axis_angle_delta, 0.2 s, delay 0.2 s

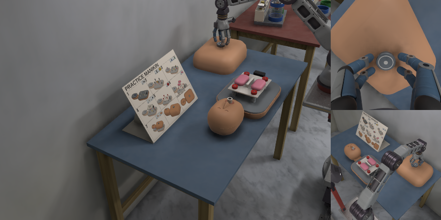R 986 33 130, 1 -1 -100, -83 56 -1, 54, tips 18 -35 147, 18 35 146, -18 35 146, -18 -35 147. Base. Camera 129 1859 1108, 47 -65 -60, -83 -55 -5

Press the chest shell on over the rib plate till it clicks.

position: 0.0 0.1 -1.1; rotation: 0.06 -0.99 -0.12 0.1; gripper: 5.4; index: 0.0 0.0 0.0; middle: 0.0 0.0 0.0; ring: 0.0 0.0 0.0
base: 0.0 0.0 0.0
